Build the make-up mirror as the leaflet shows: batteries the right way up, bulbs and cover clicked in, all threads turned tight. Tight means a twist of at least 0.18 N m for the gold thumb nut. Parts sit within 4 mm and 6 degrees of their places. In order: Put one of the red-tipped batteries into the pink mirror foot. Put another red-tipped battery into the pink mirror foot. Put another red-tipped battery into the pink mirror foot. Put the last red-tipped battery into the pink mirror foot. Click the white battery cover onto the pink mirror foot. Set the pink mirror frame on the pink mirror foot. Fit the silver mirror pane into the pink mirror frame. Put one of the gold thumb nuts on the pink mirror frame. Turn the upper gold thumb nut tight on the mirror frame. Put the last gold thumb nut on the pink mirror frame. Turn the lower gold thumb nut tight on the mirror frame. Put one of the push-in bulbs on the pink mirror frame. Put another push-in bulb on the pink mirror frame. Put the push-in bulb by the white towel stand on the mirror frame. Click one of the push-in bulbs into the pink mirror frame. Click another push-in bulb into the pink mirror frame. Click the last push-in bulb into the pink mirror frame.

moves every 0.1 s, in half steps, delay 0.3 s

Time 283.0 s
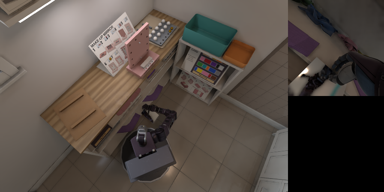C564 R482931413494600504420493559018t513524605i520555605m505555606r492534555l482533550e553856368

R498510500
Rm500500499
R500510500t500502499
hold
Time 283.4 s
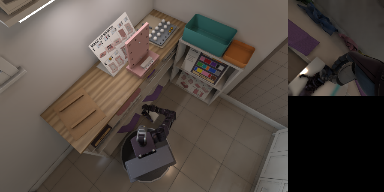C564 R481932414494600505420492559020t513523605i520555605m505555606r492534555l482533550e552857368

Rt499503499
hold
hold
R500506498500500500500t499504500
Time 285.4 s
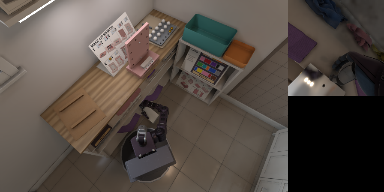C564 R476930418525595482423531556017t513525604i520555605m505555605r492534555l482533550e532853379

hold
hold
hold
R500480500t500496500i500503500m500504500
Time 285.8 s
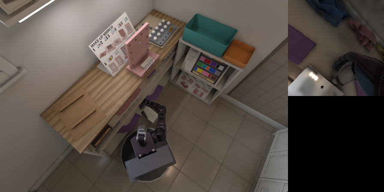C564 R475930418531593478425538555019t513524604i520555605m505555605r492534555l482533550e528852380

R502462498500498500500e519476510
R503454492502488500500i500503500
R505460484506480498500
R508474479508472497500
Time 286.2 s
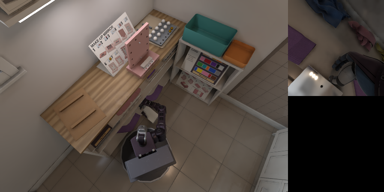C564 R475925418531593479425537554025t513521604i520558605m505558605r492534555l482533550e529850381

R510484475508466495500
R510492473508464495500
R510494473508464495500
R510494473508466495500
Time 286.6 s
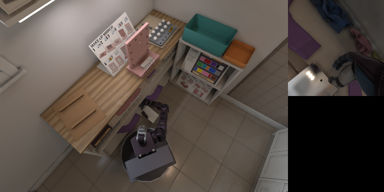C564 R477920414536593490416537541026t513520604i520559606m505559605r492534555l482533550e535846381

R510492473510466495500
R510494473510464495500
R510494473508464495500
R510496473508464495500
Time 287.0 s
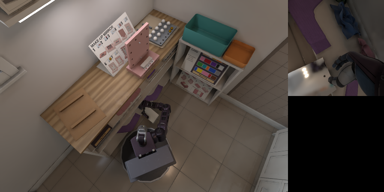C564 R479919409540592507410538521026t513520604i520559606m505559605r492534555l482533550e540845381

R512496475508466495500
R512500475508466495500e516486499
R512504473508464495500
R512508473510464495500
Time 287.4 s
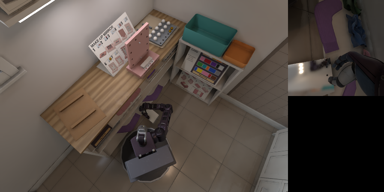C564 R481918404539589524408540499026t513520604i520559606m505559605r492534555l482533550e544843380

R512512471510466495500
R512516473508466497500
R512518473508464497500
R512518475508464495500
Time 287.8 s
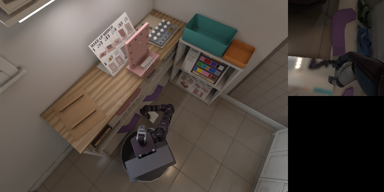C564 R484919399534585540413544479026t513520604i520559606m505559605r492534555l482533550e547842379

R512518475510464495500
R512518475510466495500
R512518473510466495500
R512516477508470495500
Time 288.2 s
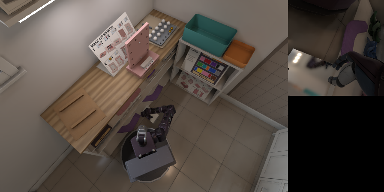C564 R486923394524581553423549460026t513520604i520559606m505559605r492534555l482533550e550843378

R509512483506476497500
R505506490502486498500
hold
R500500500500498500500
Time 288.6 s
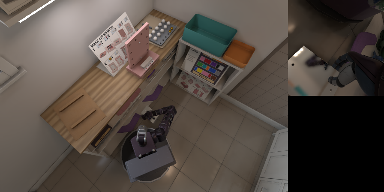C564 R488927389513577563436555446026t513520604i520559606m505559605r492534555l482533550e552844376

hold
hold
hold
hold
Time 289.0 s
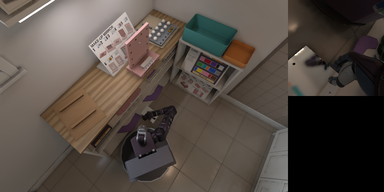C564 R488927389512577563436554445026t513520604i520559606m505559605r492534555l482533550e552844376

hold
R500498504 B498500500
R497498508 B496500500
R497498512 B494501501
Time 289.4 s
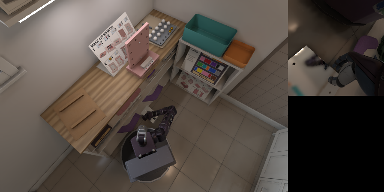C564 R488927389512577563436554445026t513520604i520559606m505559605r492534555l482533550e552844376

R497500516 B492501501
R496500520 B490501501
R494500522 B488501501
R494498524500502500500 B487501501
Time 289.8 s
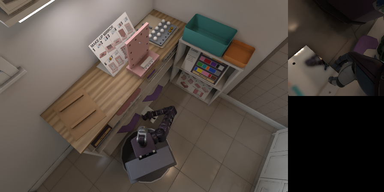C564 R488927389512577563436554445026t513520604i520559606m505559605r492534555l482533550e551844375

R494498528 B486501501
R494498530 B486501501
R493500532 B485501501
R493500532 B484501501
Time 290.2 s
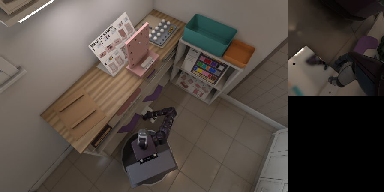C564 R488927389512577563436554446026t513520604i520559606m505559605r492534555l482533550e551843371

R493498532 B484502502
R493498532 B484502502
R492498529 B485501501
R494498528502502500500 B486501501
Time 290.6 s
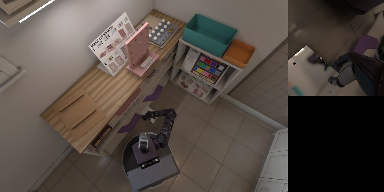C564 R488927389512577563436554445026t513520604i520559606m505559605r492534555l482533550e549842366

R494500528 B486501501
R494498524 B487501501
R496498522 B489501501
R497500518 B491501501
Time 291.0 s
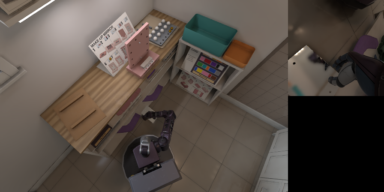C564 R488927389512577563436555446026t513520604i520559606m505559605r492534555l482533550e548841362

R497500514 B493501500
R497500510 B495501500
R498498506 B497500500
hold
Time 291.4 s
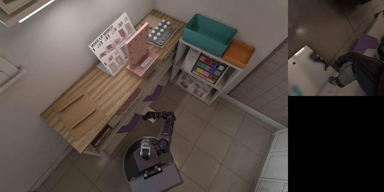C564 R488927389512577563436555446026t513520604i520559606m505559605r492534555l482533550e547841358

hold
R500500500
hold
hold
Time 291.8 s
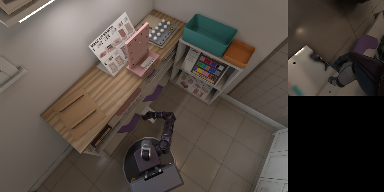C564 R488927389512577563436555446026t513520604i520559606m505559605r492534555l482533550e546841358

hold
R496514502
R492528501
R490532501
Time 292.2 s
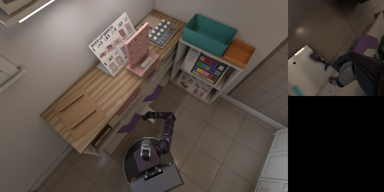C564 R488927389512577563436555446026t513520604i520559606m505559605r492534555l482533550e546841358

R490530503
R492526503
R494524503502502498500
R494520503506504495500
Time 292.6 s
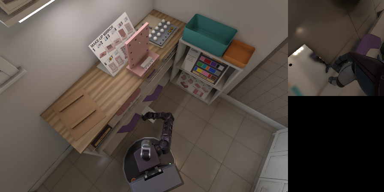C564 R487933390512577563436555446026t513520604i520559606m505559605r492534555l482533550e542845357

R494518503513504491500
R498512506517506487500
R500510506519508486500
R502506504519510486500
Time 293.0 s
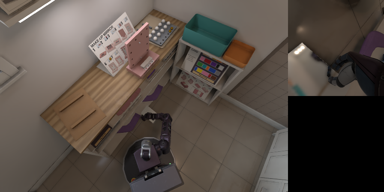C564 R485938391516573566437559450026t513520604i520559606m505559605r492534555l482533550e538849357

R500502502521510486500
R500502502521508486500
R498502502519508486500
R500502502517508487500
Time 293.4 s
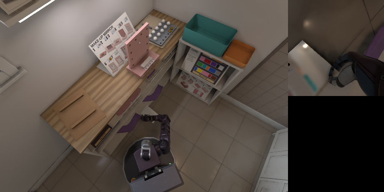C564 R486939392528561574441572463026t513520604i520559606m505559605r492534555l482533550e534853355

R500500500515506489500
hold
hold
hold
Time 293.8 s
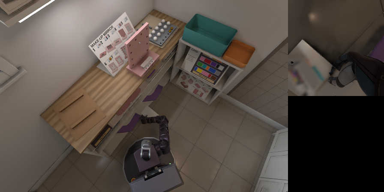C564 R486939393537548579446581476026t513520604i520559606m505559605r492534555l482533550e530856354

Rt500506500i500494500m500496500
hold
Ri500494500m500496500
Rt500504500i500494500m500496500
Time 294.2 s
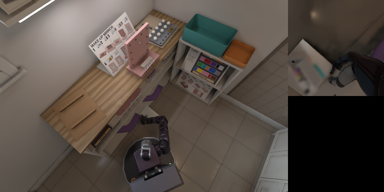C564 R486939393537547580447581477024t513521604i520557606m505558605r492534555l482533550e529856354

Rt500504500i500494500m500496500
Rt500504500i500494500m500496500
Rt500504500i500494499m500496500
R500498500502500500500t500504500i500498499m500496500
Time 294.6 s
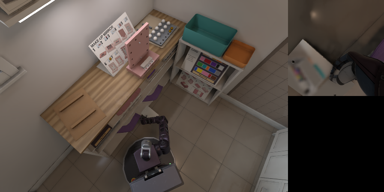C564 R486939393537547580447581477011t513527605i520549606m505553605r492534555l482533550e529856354

Rt499500500m500495500
Rt500500499m500495500
Rt500502500m500499500
Rt501515495i498494498m499496497r500500499l500500499
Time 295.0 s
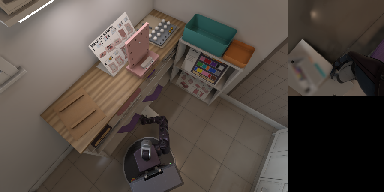C564 R486939393537547580447582477005t513530605i521547606m505548605r492534555l482533550e530856353

Rt503526489i497489495m499491494r500500498l501500498
Rt504532483i496484493m499486492r500500497
Rt504529484l501500498
Rt504528485i497484493m499486492r500500498l501500498
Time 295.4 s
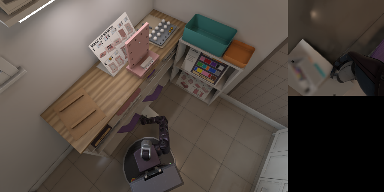C564 R486939393537547580447582477002t513533604i520547605m505547605r492534554l482533549e530856353

R498500500i497483492r500500498l500500498
Rr500500498l500500498
hold
Rr500500498l500500498
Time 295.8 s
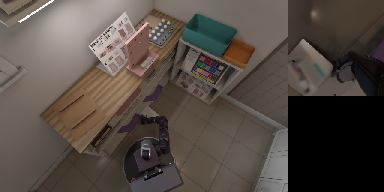C564 R486939393538546580447582478000t513534604i518547605m508546605r492533551l483533547e529856353

hold
hold
Rm496485491r500501499l500501499
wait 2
R506484498
R510468497500500500500r499501499l500501499
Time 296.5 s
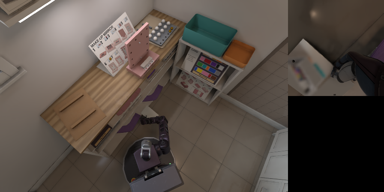C564 R486939393538546580447582478000t512533604i517546605m507546605r492534548l482533544e529856353

R516456497
R520454500
R522452502e533462515
R522454502498500502500i500485493r500501499e533464513
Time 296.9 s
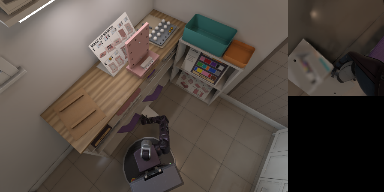C564 R487935392538546580447582478000t512534604i517546605m506546605r492535548l482534543e534853355

R522454498496498504500
R525454492494496505500m498488493
R531458489489496507500t504529484i501484492
R539464487487496509500
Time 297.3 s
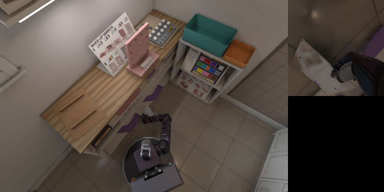C564 R492925392537548580446581476000t512533604i515545604m506544603r491535547l482535543e542846357

R543468486485494511500i500487493
R545468484483492511500t502531483i498490496m497488493
R542470483481494510500i497494498
R538474483479496512500i497496499
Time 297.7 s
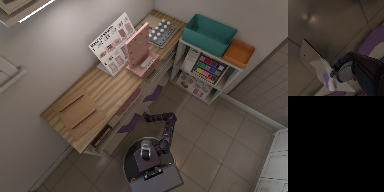C564 R499917390531556577442575468000t514532604i520543604m507544603r491536547l482535543e554838356

R527478484477498512500i497491495m499490494
R519482484475500510500t503530484i497488494m500491495
R513484485473500508500
R511486487473500508500t502529484m497488493
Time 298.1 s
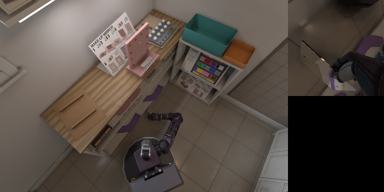C564 R507912386522569569437564455000t513533604i520545605m504544603r491536547l482535543e566831352

R509488487473502508500
R507488487473502506500
R507488487473502506500
R507488487475502508500
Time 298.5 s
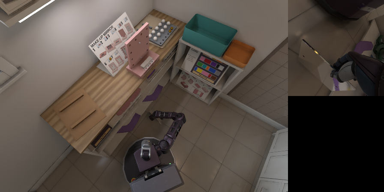C564 R510910382517583554434550444000t513533604i519545605m507544603r491536547l482535543e569828351

R507488487475502508500
R507490485473502508500
R507490485473502508500
R509488487473502508500
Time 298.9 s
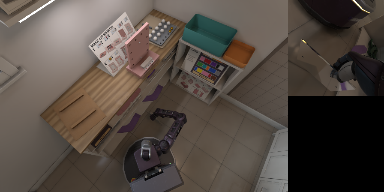C564 R511908379512592537430534437000t513533604i519545605m507544603r491536547l482535543e570827350

R509488489473502506500
R507490489475502506500
R505492488479502506500
R505492490484502505500
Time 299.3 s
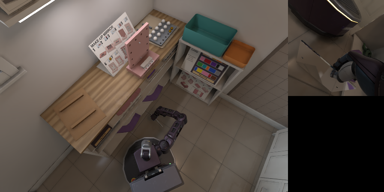C564 R513906375507598518428517433000t513533604i519545605m507544603r491536547l482535543e571828349

R502494494490500503500i498489495m497487492e496496504
hold
R500498500m498488494
Ri498490496m500491496
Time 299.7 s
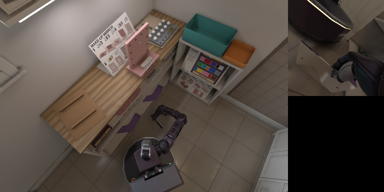C564 R514904372503600503427504432000t513533604i519545605m507544603r491536547l482535543e570828350

Rm501492497
hold
Ri497490496m500489494
R500492500i497491496m499487492
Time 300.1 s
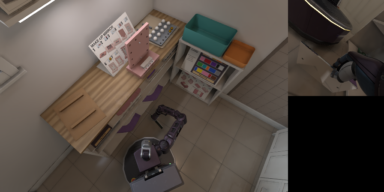C564 R514904372502600503427503432000t512533604i521545605m504545604r491536547l482535543e570828350

R500486500m497485491e500488500
R500478500e500478500
R500472498i497490496m499488494e498472500
R498466498e500466500
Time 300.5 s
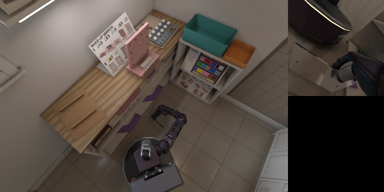C564 R514903372502600503427503432000t512534604i521545605m506546604r491536547l482535543e570827350

R498460500i497490495m498487493e500462500
R500454500e500458500
R500448500t504528485m497486492e502452500
R500448500t504528484i497490496m496484491e504456498
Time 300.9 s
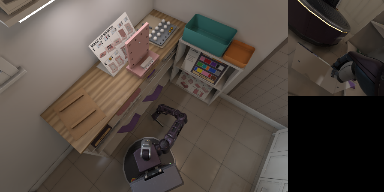C564 R514897372502600503427503432000t512534604i521545605m506546604r491536547l482535543e570820350

R500454498e502462498
R500456498m497486492e500458500
R500456500m499488493e498456500
R500456500e500456500
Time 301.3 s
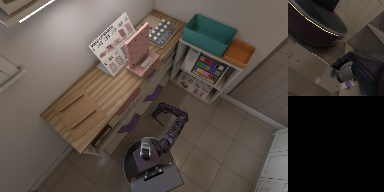C564 R514887372502600503427503432000t513534604i521545605m506545604r491536547l482535543e571811349

R500454500e500458500
R500454500t503528485i497488495m502493497e500458500
R500458498i496487494m503495498e500458500
R498456498m503493497e500458500
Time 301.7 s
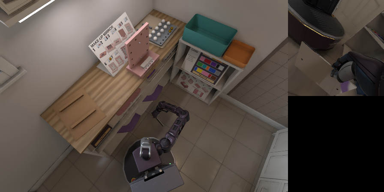C564 R514878372502600503427503432000t513534604i521546605m501545604r491536547l482535543e571801350

R498456500t503527485m501488494e500458500
R500458500t503526486i497484493m500486492e500460500
R500460500e500460500
R500458498e500460500
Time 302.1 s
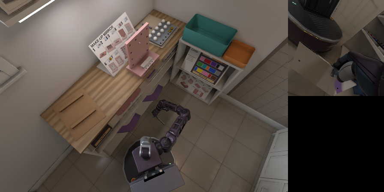C564 R514868372502600503427503432000t513535603i519547606m505547605r491536547l482535543e571792350

R500458498i498483492m502490495e500458500
R500454500e500456500
R498456500e500458500
R498458500t502526486m499487493e500460500
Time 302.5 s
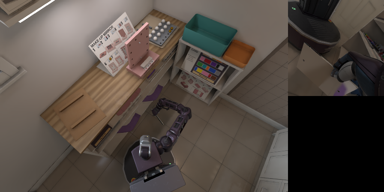C564 R514860372502600503427503432000t513535604i518547606m502545604r491536547l482535543e571784350

R500458498e500460500
R500456498e500458500
R500454498e500456500
R500452500e500456500
